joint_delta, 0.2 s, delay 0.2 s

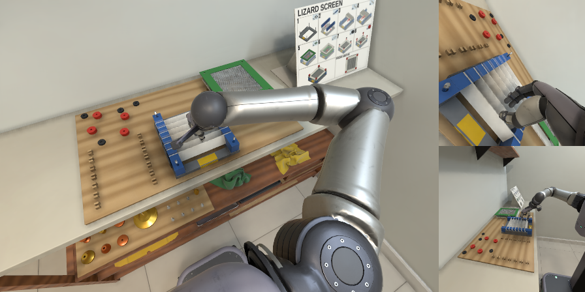R joints 101 62 85 132 -117 -82 69, 443 -133 979, -4 -9 -100, 100 2 -4, 15, tips 13 26 104, 20 52 105, 5 55 105, -8 34 55. Torso joints 753. Base. Head -27 56. Camera 115 -34 1415, 51 -25 -83, -45 -89 0

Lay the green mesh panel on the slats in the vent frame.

R530495543485560465472499t500500500i500500500m499498500r500500499 B500500500
